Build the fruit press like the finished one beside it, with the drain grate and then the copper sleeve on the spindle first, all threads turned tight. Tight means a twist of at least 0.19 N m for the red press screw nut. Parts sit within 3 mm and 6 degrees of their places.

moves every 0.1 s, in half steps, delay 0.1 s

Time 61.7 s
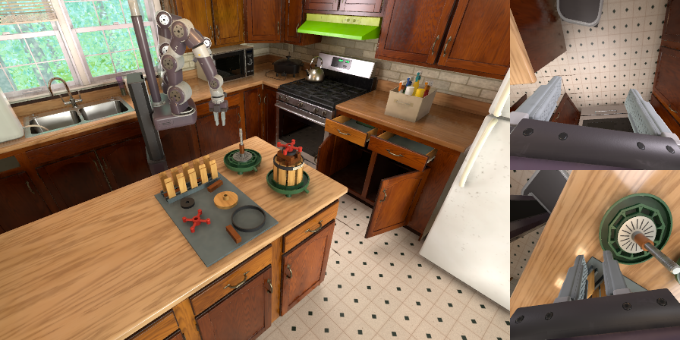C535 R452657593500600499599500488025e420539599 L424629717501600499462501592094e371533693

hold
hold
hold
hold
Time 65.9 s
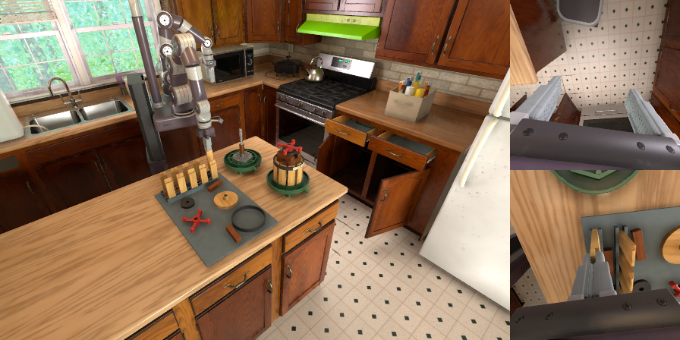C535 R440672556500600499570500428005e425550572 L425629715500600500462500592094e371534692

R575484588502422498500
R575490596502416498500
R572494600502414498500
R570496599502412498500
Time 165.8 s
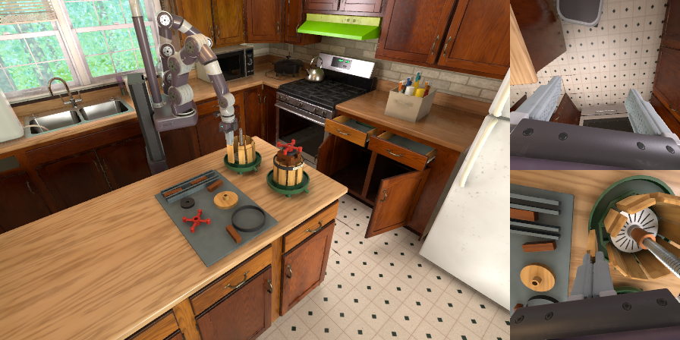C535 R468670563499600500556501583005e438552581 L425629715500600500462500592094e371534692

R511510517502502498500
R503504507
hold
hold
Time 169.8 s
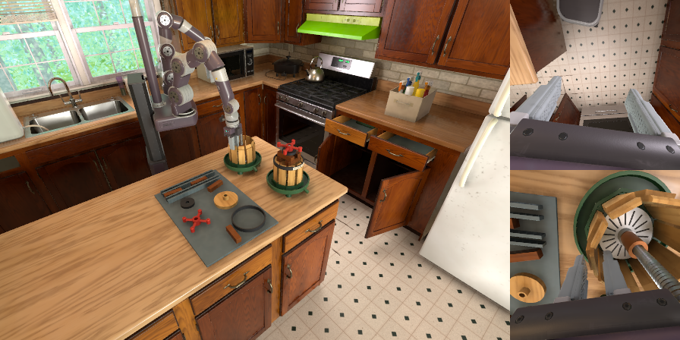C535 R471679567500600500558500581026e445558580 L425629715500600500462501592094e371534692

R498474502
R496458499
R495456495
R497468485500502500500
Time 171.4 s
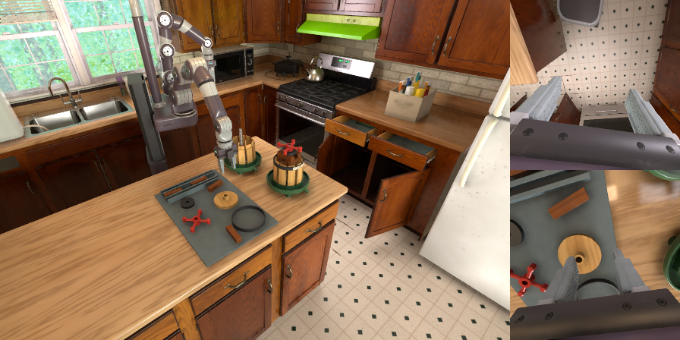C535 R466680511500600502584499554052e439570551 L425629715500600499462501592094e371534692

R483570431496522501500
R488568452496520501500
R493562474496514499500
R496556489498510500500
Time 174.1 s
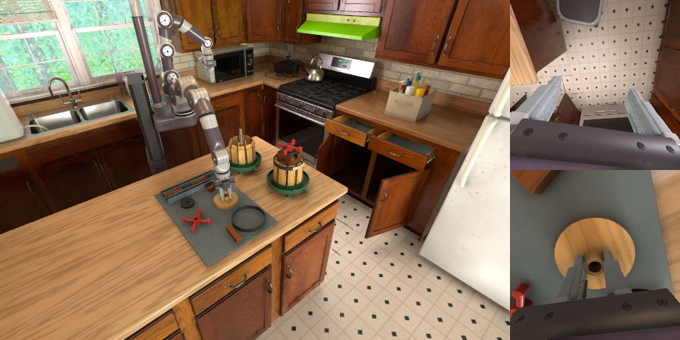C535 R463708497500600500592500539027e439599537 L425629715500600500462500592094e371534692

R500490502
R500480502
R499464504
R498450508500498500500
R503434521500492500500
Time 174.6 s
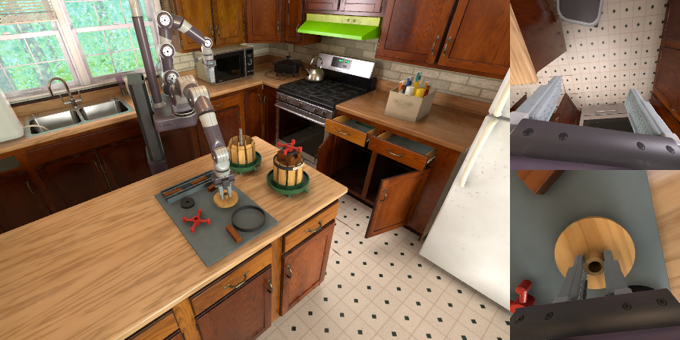C535 R464705497500600500592500539027e439596538 L425629715500600500462500592094e371534692

R507424541500486500500
R511418560502482500500
R514414575502478500500
R515414581502478500500
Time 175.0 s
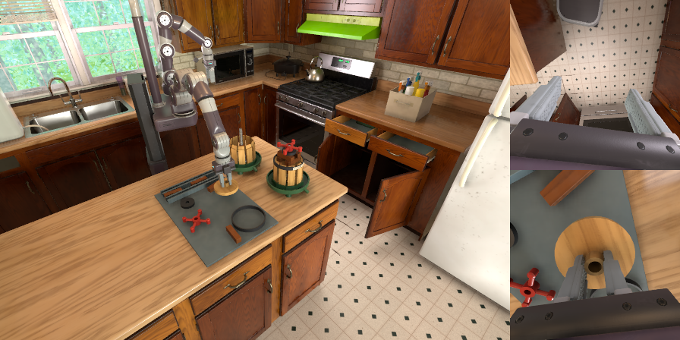C535 R465690504501600500589499546027e439581544 L425629715500600500462500592094e371534692

R514416583502478502500
R516418583502476502500
R516420585502476500500
R517422588502476500500
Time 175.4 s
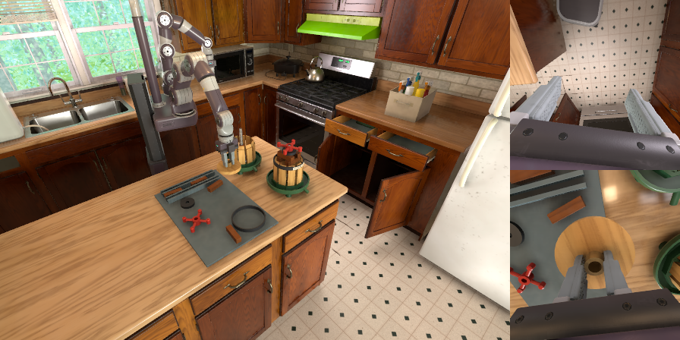C535 R469672521500600500580500560027e438564558 L425629715500600500462500592094e371534692

R517426592502478500500
R516430594502476500500
R518434596502476500500
R518444596502478500500
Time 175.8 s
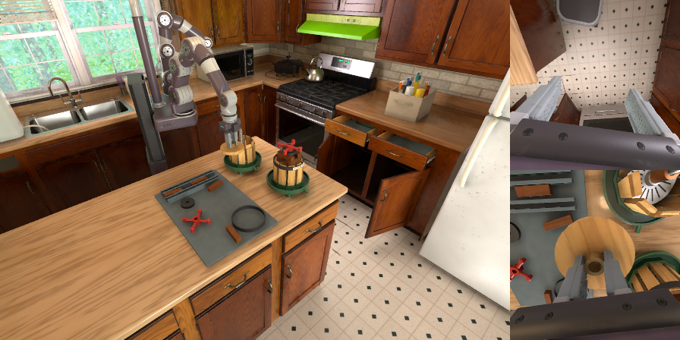C535 R472657539500600499568500573027e435552573 L425629715500600500462500592094e371534692

R517454598502478500500
R519468600502476500500
R518482602502476500500
R517494600502478500500
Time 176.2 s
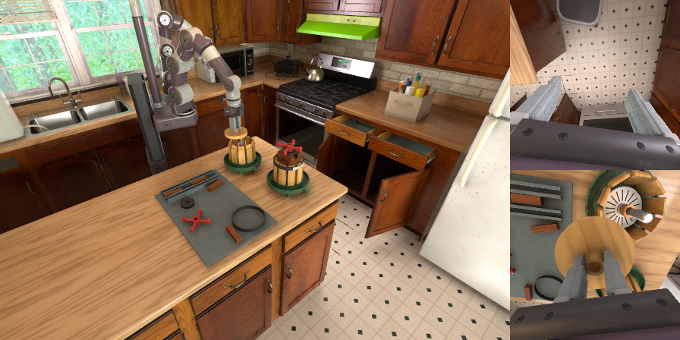C535 R476648560500600499555501583027e431545586 L425629715500600500462500592094e371534692

R516500594502480500500
R513506570502484498500
R507512543502488498500
R502514519
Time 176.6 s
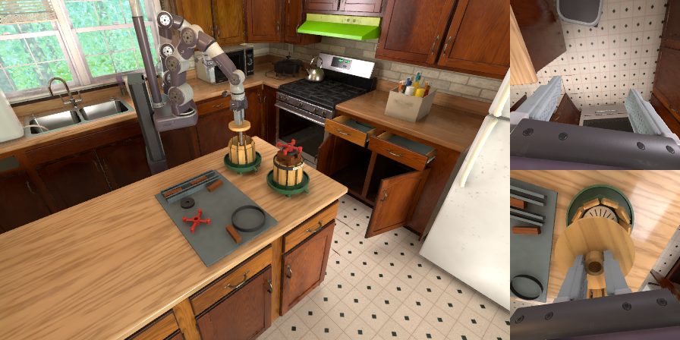C535 R480648578499600500543501590027e431544594 L425629715500600500462500592094e371534692

R501510506
hold
hold
hold
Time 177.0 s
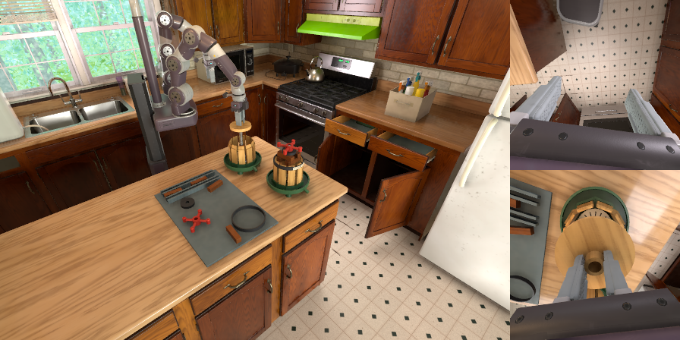C535 R481650580500600500541500591027e432545594 L426629715500600500462501592094e371534692

R498498502
R496502501
R496504499
R498506500
R498508500
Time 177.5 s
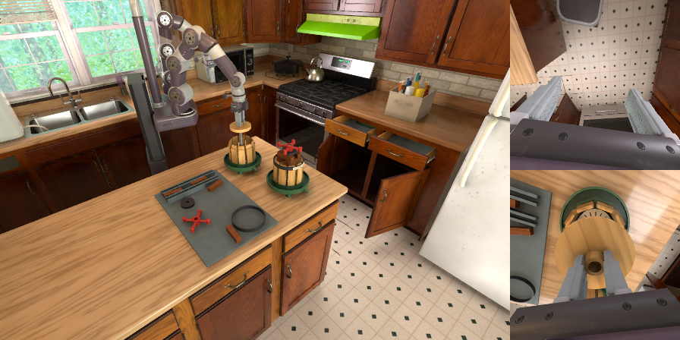C535 R480651580500600500541500591027e432545594 L425629715500600500462501592094e371534692

R498510502
R498510502
R498508502
R498506500
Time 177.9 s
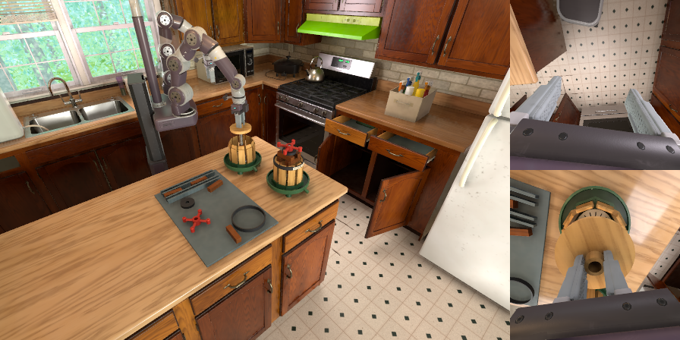C535 R480654580500600500541500591027e434546593 L425629715500600500462501592094e371534692

hold
hold
R498498502
R498508502
R498522502
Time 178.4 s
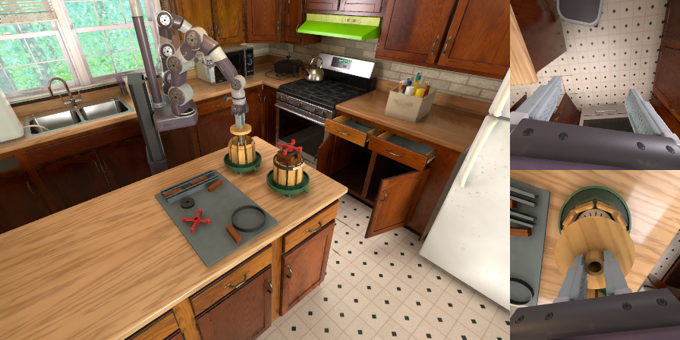C535 R480655580500600500541500591027e435546593 L425629715500600500462501592094e371534692

R498544500
R498562500
R498570500
R498566500
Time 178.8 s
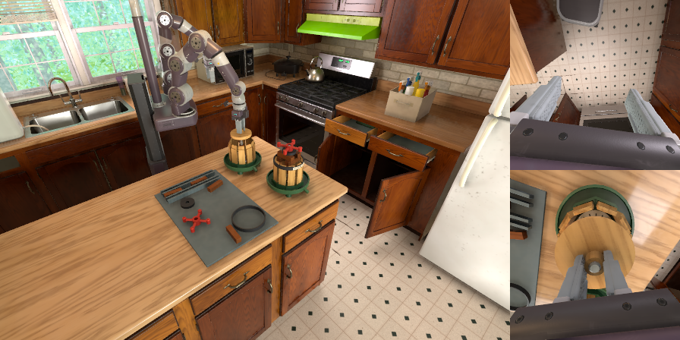C535 R480664580499600500541500591027e440551592 L425629715500600500462501592094e371534692

R496550501
R496532501
R498518502
R498510502
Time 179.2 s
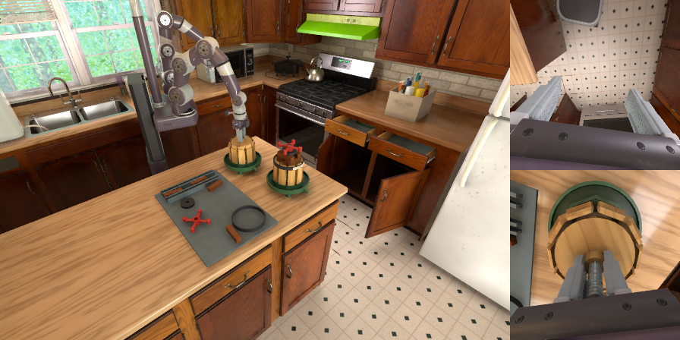C535 R480675580500600500541500591027e447557590 L426629715500600500462501592094e371534692

hold
hold
hold
R498500500500500500513
hold
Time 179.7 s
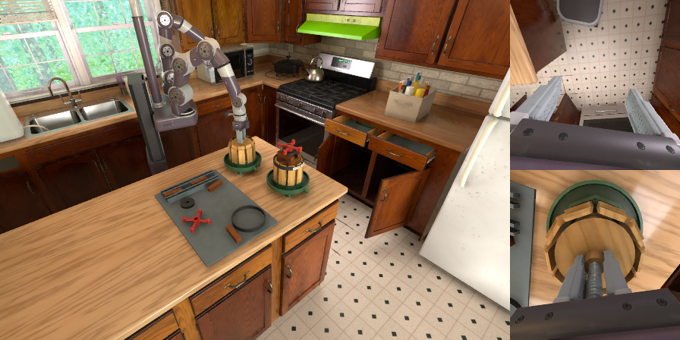C535 R480677580500600500541500591027e448558589 L425629715500600500462501592094e371534692

hold
hold
R498490502
R498478502
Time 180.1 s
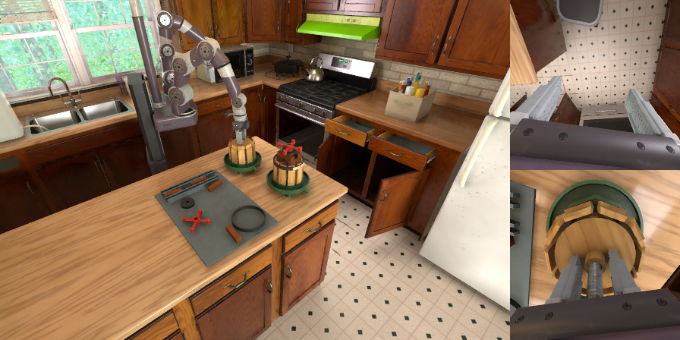C535 R480677580500600500541500591040e448558589 L426629715500600500462501592094e371534692

R498460502
R496442501
R498422500500508500500
R498402500500520500500
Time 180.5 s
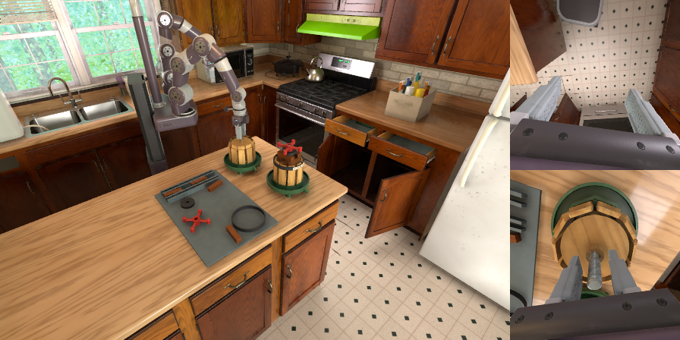C535 R480667580500600500541500591040e443553591 L426629715500600500462500592094e371534692

R496404499500534500500
R497424497500548500500
R495456485500556500500
R492486463498560500500
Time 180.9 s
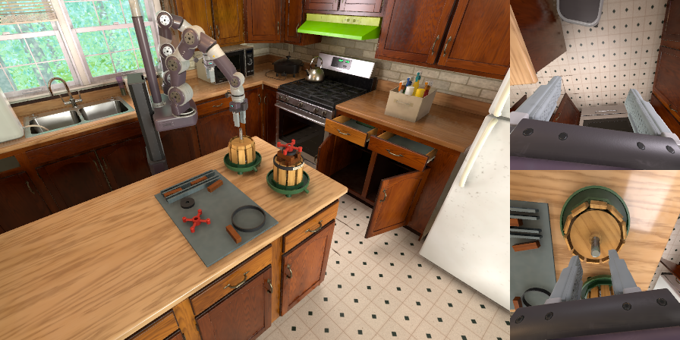C535 R480650580501600500565500576040e432545594 L425629715500600500462501592094e371534692

R488512436498560500500
R481530410498558500500
R475542392498558500500
R473548383498558498500
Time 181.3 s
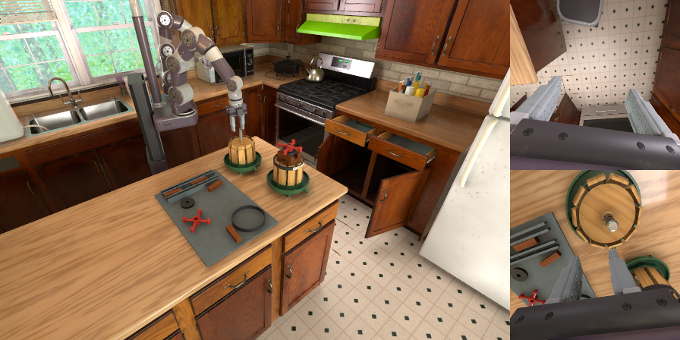C535 R477653565501600499591500542040e432546589 L425629715500600499462501592094e371534692

R473552381498558498500
R473554381498558498500
R473554381496558499486
R473554381496558499500
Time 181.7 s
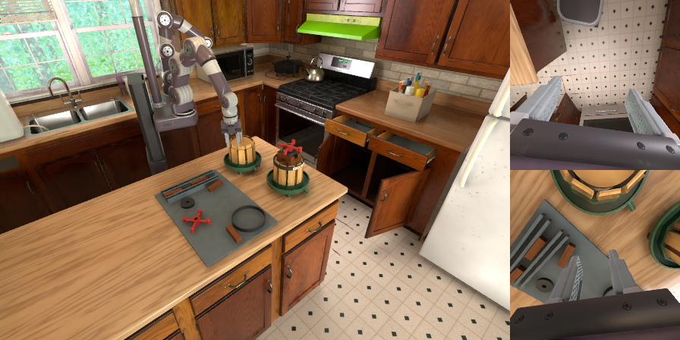C535 R472665540501600499600499500035e436554573 L425629715500600499462501592094e371534692

R473556381497558497500
R473556381497558497500
R473554383498558500500
R473554383498558500500
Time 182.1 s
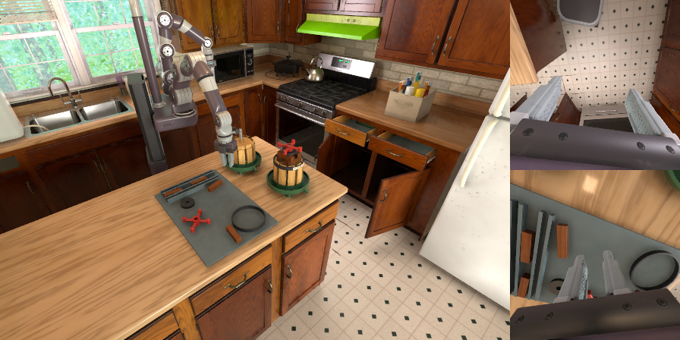C535 R467676515501600498591498459026e438566556 L425629715500600499462501592094e371534692

R473556383497556497500
R474556384497552497500
R478548397497542497500
R481538418496526499500
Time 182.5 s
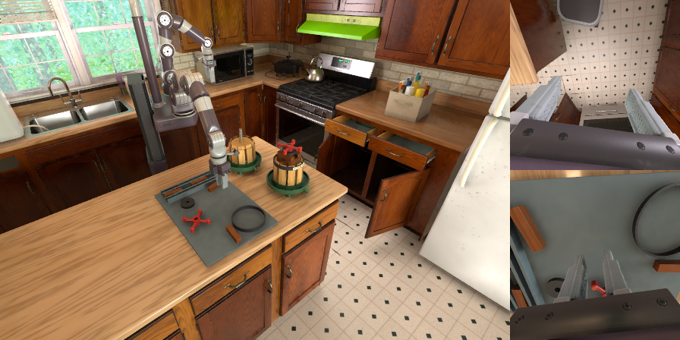C535 R462688491501600498568498427026e436584540 L425629715500600499462501592094e371534692

R487524448496512499500
R493512476498504500500
hold
R500498500498500500500
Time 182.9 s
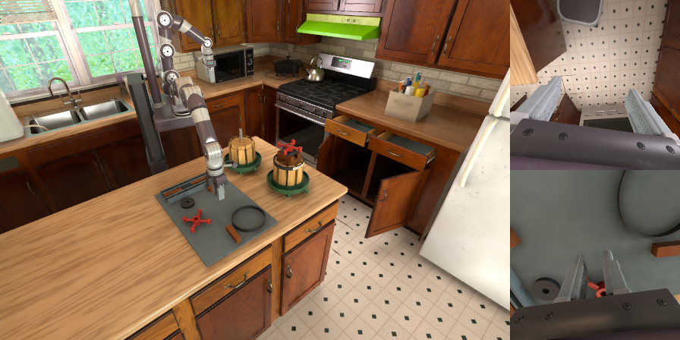C535 R459693481501600498561497421026e434595534 L425629715500600500462501592094e371534692

hold
hold
R500498502 B496499504
B486494514
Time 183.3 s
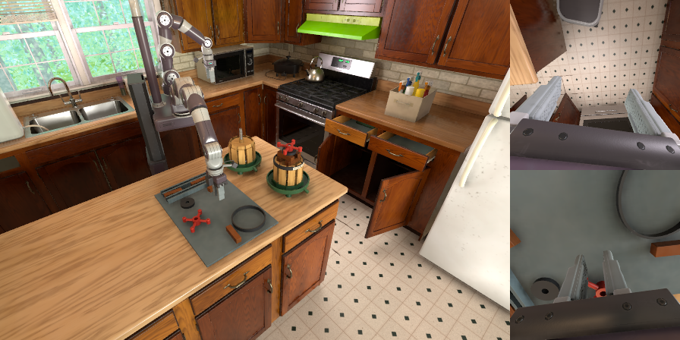C535 R459693481502600497561497421026e434596534 L425629715500600500462500592094e371534692

B472488529
B460482542
B451478551
B447476555
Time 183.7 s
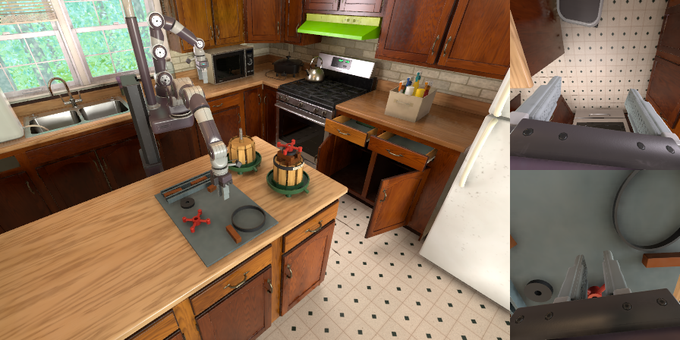C535 R465693480502600497569496427026e434596531 L409629710500600499453501588094e359534684

B449477553
B456480546
B467485535
B481492521
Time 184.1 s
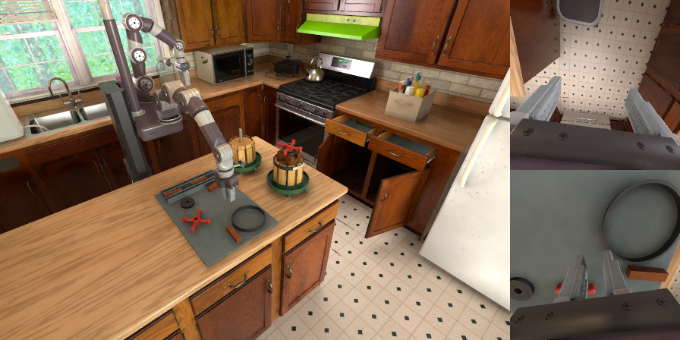C535 R472693478503600498578496438026e435596525 L382629696501600500441500581094e338534665

hold
hold
hold
hold
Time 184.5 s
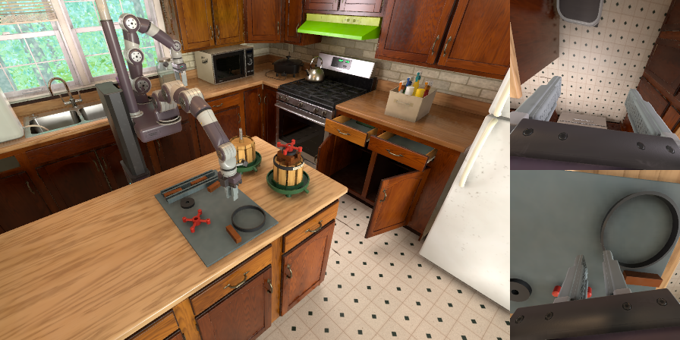C535 R474693479502600497580496440026e435595524 L380629696500600499439501579094e334534660

hold
hold
hold
hold
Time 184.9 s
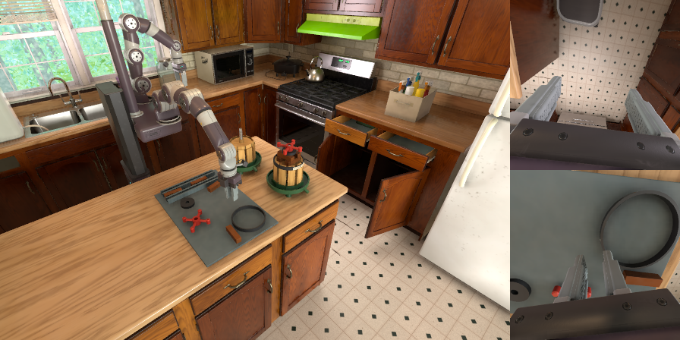C535 R474693478502600497580497440026e435596523 L380629695500600500439500579094e333534660

hold
R505510497
R510526490
R513544487
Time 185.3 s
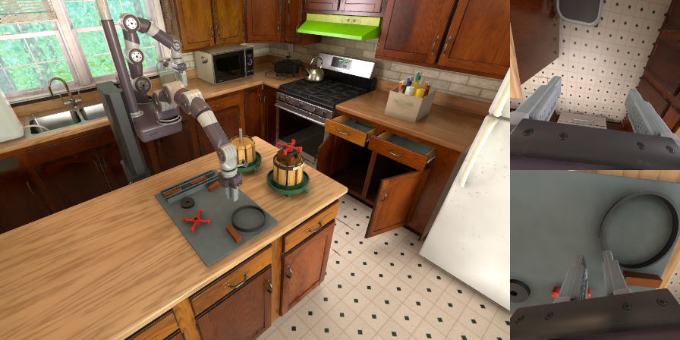C535 R474695478502600497580497440026e435597523 L379629696500600500439501579094e333534660

R513552487498502498500
R508546493500502498500
R502532498
R500514502
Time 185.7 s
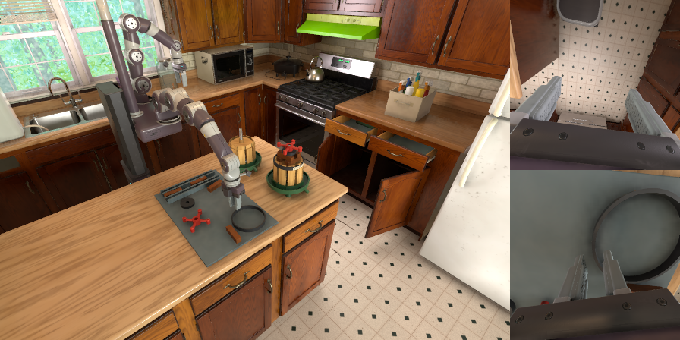C535 R477705476503600498579497439026e437609522 L380629696500600500439500579094e333534660

hold
R498498502
hold
R498500502
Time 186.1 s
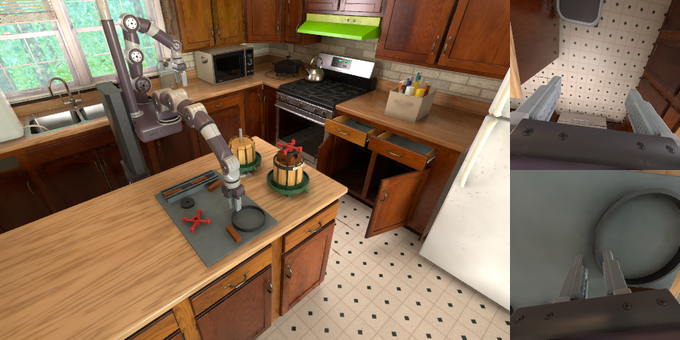C535 R477706476503600498579496439026e437611521 L380629696500600500439501579094e333534660

R500506502
R500514502
R500518502
R498520502
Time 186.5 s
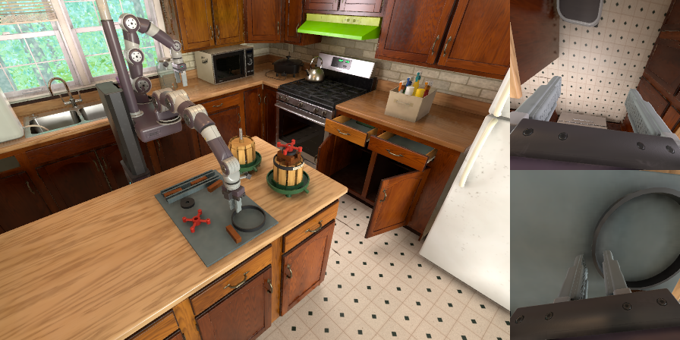C535 R477708476503600498579496439026e437613521 L380629696500600500439501579094e333534660

R498512502
R500504500
hold
R498498502
